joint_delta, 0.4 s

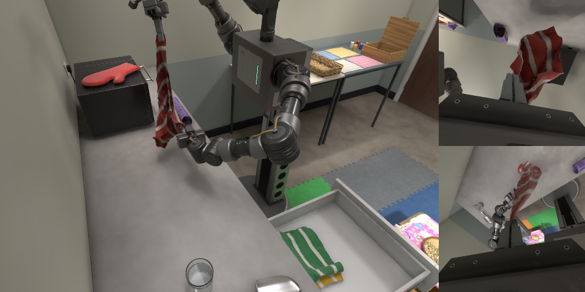R joints 149 -1 -143 63 16 78 -105, 536 29 1452, 0 41 -91, -46 -81 -36, 2. L joints 83 50 -110 103 3 37 69, 507 111 1084, -4 -98 -18, 100 -4 0, 2. Torso joints 806. Camera 767 1015 1739, -33 -70 -63, -90 43 0

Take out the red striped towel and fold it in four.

R508511518524426492611498 L538523490520467495507498
